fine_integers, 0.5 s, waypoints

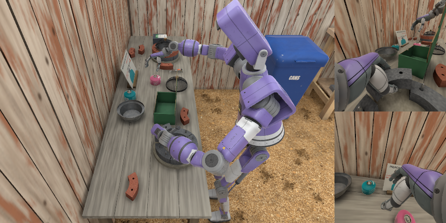R 541 -545 213, 31 29 -91, 93 -30 22, 69, tips 14 5 125, 21 89 126, 3 89 126, -13 89 122. L 458 -21 92, -21 -53 -82, -78 60 -19, 39, tips 15 -17 124, 20 -72 125, 4 -71 125, -12 -68 121. Base. Camera 432 927 1109, 0 -74 -67, -100 0 1
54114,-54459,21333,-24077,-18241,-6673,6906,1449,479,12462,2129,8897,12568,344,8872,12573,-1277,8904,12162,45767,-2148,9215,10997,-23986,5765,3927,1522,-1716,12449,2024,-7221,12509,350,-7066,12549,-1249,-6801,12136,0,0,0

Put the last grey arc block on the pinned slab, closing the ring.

54170,-54472,21452,-24078,-18244,-6683,6960,1451,507,12463,2132,8884,12569,347,8888,12575,-1275,8919,12163,45767,-2148,5415,11101,-23984,5969,2489,1885,-5910,10945,1987,-4900,11820,423,-5829,12065,-1225,-6350,12014,1,2,6
